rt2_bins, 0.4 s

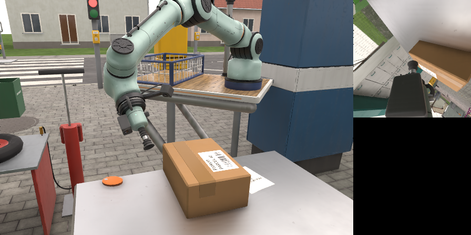R 229 -840 981, 67 -42 -62, -31 60 -74, 40. Camera 498 -1255 1215, -42 85 -32, 90 44 1

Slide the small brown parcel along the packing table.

0 123 122 179 128 128 128 0
